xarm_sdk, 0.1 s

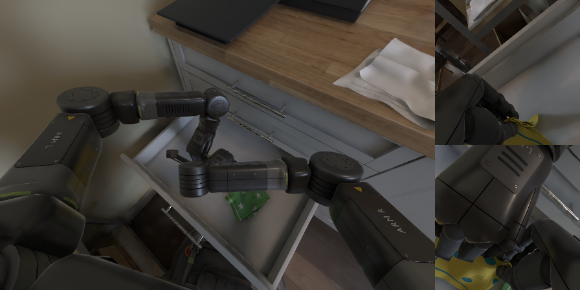R 398 96 598, 0 0 -100, 92 -39 0, 0, tips 17 40 124, 24 52 126, 4 50 125, -13 47 121, -28 49 109. L 433 182 598, 0 0 -100, 92 -39 0, 0, tips 13 -37 125, 22 -52 126, 3 -51 127, -13 -48 122, -28 -49 110. Base. Head 14 46. Camera 211 21 1153, 44 17 -88, 23 -97 -7
right.set_servo_cartesian([397.7, 95.6, 598.5, 179.9, -0.2, 67.2])
right.set_gripper_position(0)
right.move_thumb(16.6, 39.6, 124.3)
right.move_index(23.7, 52.5, 126.4)
right.move_middle(3.8, 49.9, 124.6)
right.move_ring(-12.7, 47.0, 121.5)
right.move_little(-27.8, 48.6, 109.3)
left.set_servo_cartesian([433.1, 182.2, 598.1, 179.8, 0.1, 67.2])
left.set_gripper_position(0)
left.move_thumb(13.4, -36.9, 125.0)
left.move_index(22.2, -51.6, 126.0)
left.move_middle(3.4, -51.3, 126.5)
left.move_ring(-12.9, -47.9, 122.5)
left.move_little(-28.0, -49.1, 109.6)
base.move(0.0, 0.0, 0.0)
head.move(14.0, 46.1)

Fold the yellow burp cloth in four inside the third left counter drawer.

right.set_servo_cartesian([401.5, 98.0, 616.6, 179.9, -0.2, 69.6])
right.move_thumb(17.9, 61.0, 115.5)
right.move_index(19.9, 37.9, 120.7)
right.move_middle(4.1, 45.2, 122.0)
right.move_ring(-12.7, 46.6, 121.4)
right.move_little(-27.7, 49.3, 109.2)
left.set_servo_cartesian([433.9, 186.1, 616.4, 179.9, 0.1, 69.7])
left.move_thumb(17.1, -62.8, 114.6)
left.move_index(20.0, -38.8, 120.4)
left.move_middle(4.6, -43.2, 122.2)
left.move_ring(-12.6, -47.3, 121.8)
left.move_little(-28.0, -48.9, 109.5)
base.move(-0.1, 0.0, 0.0)
